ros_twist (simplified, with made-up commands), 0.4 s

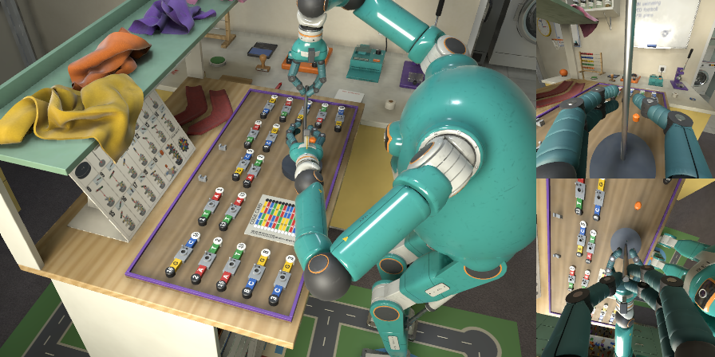R 414 -17 293, 0 0 -100, -93 -36 0, 0, tips 0 -10 145, 12 10 147, -12 5 145. L 415 -18 163, 30 -96 0, -96 -30 -1, 18, tips 0 18 145, 12 -17 147, -12 -17 146. Base. Camera 185 1049 930, 23 -72 -66, -95 -30 0

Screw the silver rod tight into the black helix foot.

right_twist: {linear: {x: 0.012, y: -0.003, z: -0.001}, angular: {x: -0.01, y: 0.00, z: -2.21}}
right_gripper: {position: 0.000}
right_thumb: {thumb_x: 0.000, thumb_y: 0.006, thumb_z: -0.003}
right_index: {index_x: 0.000, index_y: -0.006, index_z: -0.004}
right_middle: {middle_x: 0.000, middle_y: -0.002, middle_z: -0.001}
left_twist: {linear: {x: 0.000, y: 0.000, z: 0.000}, angular: {x: 0.00, y: 0.00, z: 0.00}}
left_gripper: {position: 0.019}
left_thumb: {thumb_x: 0.000, thumb_y: 0.000, thumb_z: 0.000}
left_index: {index_x: 0.000, index_y: 0.000, index_z: 0.000}
left_middle: {middle_x: 0.000, middle_y: 0.000, middle_z: 0.000}
cmd_vel: {linear: {x: 0.000, y: 0.000}, angular: {z: 0.000}}
